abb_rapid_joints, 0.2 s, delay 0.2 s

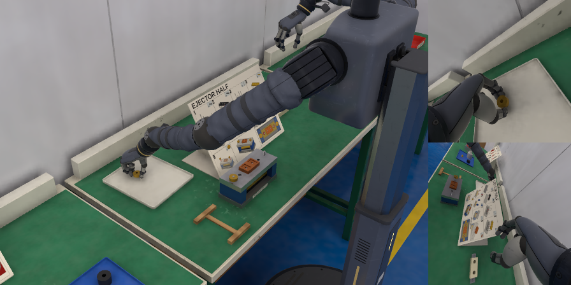R joints 45 79 -45 103 108 -64 -45, 470 -352 349, 0 1 -100, 49 87 1, 39, tips 15 20 124, 24 74 126, 6 74 125, -10 40 66, -22 39 60. L joints 44 22 -59 37 25 -34 48, 670 306 20, 0 0 -100, -96 -27 0, 23, tips 14 -25 124, 24 -63 126, 7 -62 125, -9 -40 62, -21 -40 56. Torso joints 880. Base. Camera -440 1203 1115, 53 -64 -57, -77 -64 0
T_ROB_R: MoveAbsJ [44.9,78.8,-45.2,103.3,108.3,-63.9,-45.2], vmax, fine, tool0;
T_ROB_R: g_MoveTo 39.1;
T_ROB_R: Set_thumb [15.2,19.9,124.2];
T_ROB_R: Set_index [23.9,74.1,125.6];
T_ROB_R: Set_middle [6.0,73.8,125.1];
T_ROB_R: Set_ring [-9.7,40.0,66.0];
T_ROB_R: Set_little [-21.6,38.8,59.6];
T_ROB_L: MoveAbsJ [44.3,21.9,-58.7,37.3,25.2,-33.6,48.2], vmax, fine, tool0;
T_ROB_L: g_MoveTo 22.5;
T_ROB_L: Set_thumb [14.0,-25.3,124.2];
T_ROB_L: Set_index [24.0,-63.2,125.7];
T_ROB_L: Set_middle [6.7,-62.3,124.7];
T_ROB_L: Set_ring [-9.5,-40.4,61.7];
T_ROB_L: Set_little [-20.7,-39.7,55.8];
Set_torso [879.5];
Set_base [0.0,0.0,0.0];

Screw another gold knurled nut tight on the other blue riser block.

T_ROB_R: MoveAbsJ [44.9,78.9,-45.2,103.4,108.3,-63.9,-45.2], vmax, fine, tool0;
T_ROB_R: g_MoveTo 39.0;
T_ROB_R: Set_thumb [15.0,19.6,124.2];
T_ROB_R: Set_index [24.4,74.2,125.6];
T_ROB_R: Set_ring [-9.8,39.9,65.8];
T_ROB_R: Set_little [-21.4,38.9,59.7];
T_ROB_L: MoveAbsJ [43.4,23.1,-58.6,40.6,23.9,-35.1,49.9], vmax, fine, tool0;
T_ROB_L: g_MoveTo 7.2;
T_ROB_L: Set_thumb [16.0,-38.2,121.3];
T_ROB_L: Set_index [22.8,-56.0,123.7];
T_ROB_L: Set_middle [5.7,-58.3,123.7];
T_ROB_L: Set_ring [-10.4,-41.3,57.2];
T_ROB_L: Set_little [-21.0,-40.7,52.4];
